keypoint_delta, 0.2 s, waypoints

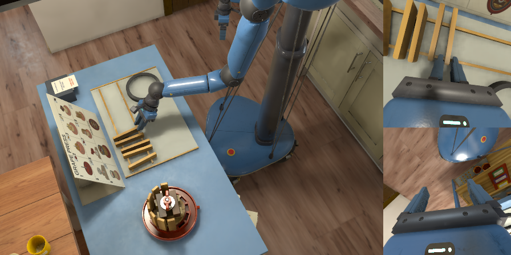R 131 1446 1423, 0 100 0, -7 0 -100, 94. L -265 1519 912, -44 87 -24, -48 0 88, 21. Base. Camera 2355, -2 86 51, 100 2 0

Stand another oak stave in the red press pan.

R500500500 L501514501509501481489500518 B500500500
